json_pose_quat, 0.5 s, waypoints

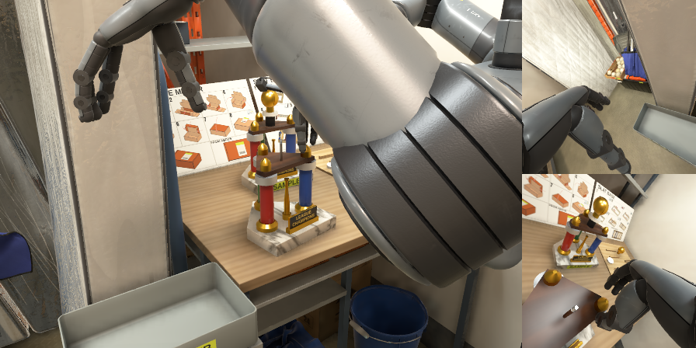R 475 -24 212, -1 -1 -100, 52 -85 1, 44, tips 17 16 123, 26 77 124, 6 77 124, -13 40 66. L 292 441 408, 0 -1 -100, -64 -77 1, 96, tips 17 13 122, 29 -106 123, 6 -107 125, -18 -107 121. Base. Camera -162 645 509, 71 -59 -38, -65 -76 -3
{"right": {"position": [0.475, -0.024, 0.212], "rotation": [0.005, 0.963, 0.270, -0.004], "gripper": 0.044, "thumb": [0.017, 0.016, 0.123], "index": [0.026, 0.077, 0.124], "middle": [0.006, 0.077, 0.124], "ring": [-0.013, 0.040, 0.066]}, "left": {"position": [0.292, 0.441, 0.408], "rotation": [0.005, 0.941, -0.340, 0.003], "gripper": 0.096, "thumb": [0.017, 0.013, 0.122], "index": [0.029, -0.106, 0.123], "middle": [0.006, -0.107, 0.125], "ring": [-0.018, -0.107, 0.121]}, "base": [0.000, 0.000, 0.000]}

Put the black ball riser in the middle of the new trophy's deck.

{"right": {"position": [0.483, -0.104, 0.231], "rotation": [0.005, 0.962, 0.274, -0.004], "gripper": 0.045, "thumb": [0.016, 0.015, 0.123], "index": [0.027, 0.078, 0.124]}, "left": {"position": [0.291, 0.441, 0.408]}}
